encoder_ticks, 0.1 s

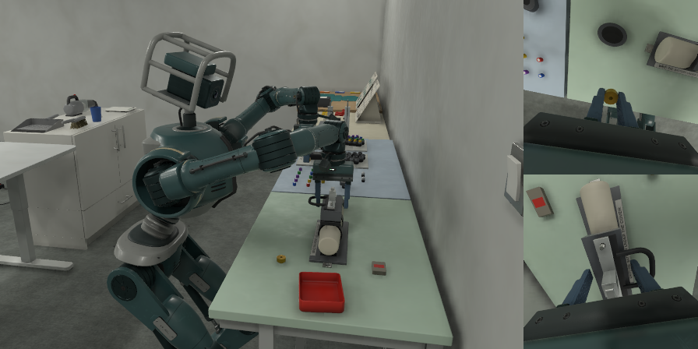R joints 112 11 -100 86 -69 87 -20, 448 11 121, 1 -1 -100, -100 -3 -1, 68. L joints 139 63 -112 121 -61 98 59, 340 259 183, 0 0 -100, 4 -100 0, 22. Torso joints 252. Base. Camera 537 -1246 598, -22 93 -30, 97 23 0
3325,2172,912,3023,1268,3034,1824,68,3625,2761,772,3429,1355,3160,2714,22,252,0,0,2048

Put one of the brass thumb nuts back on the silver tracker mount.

3356,2167,939,2991,1296,3080,1808,68,3637,2760,758,3430,1358,3156,2939,0,252,0,0,2048
